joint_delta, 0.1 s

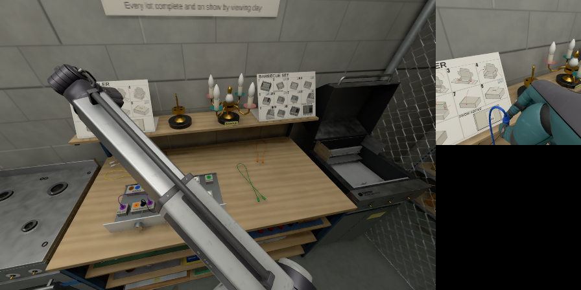R joints -41 118 298 -37 -81 95, 746 455 553, 47 41 -79, 67 -74 1, 0, tips 15 43 121, 16 65 123, 7 33 71, -8 29 65, -17 31 57. Torso joints 692. Base. Camera 38 153 825, 77 -18 -61, -23 -97 0

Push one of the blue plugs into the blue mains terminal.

R500500500500500501501t501510496i502490498m500500499r500500499l501500501
